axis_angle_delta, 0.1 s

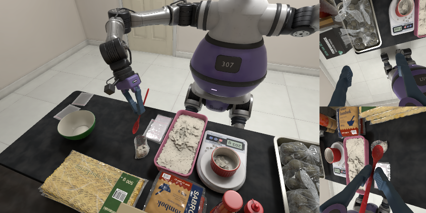R 612 -267 175, 22 41 -89, -29 -84 -46, 6. L 500 280 382, 0 0 -100, 0 -100 0, 100. Camera 1007 -27 597, -69 -28 -67, -35 94 -3

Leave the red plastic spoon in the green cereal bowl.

right position: 0.3 -4.6 -0.1; rotation: -0.98 0.07 -0.20 5.1; gripper: 0.0
left position: 0.0 0.0 0.0
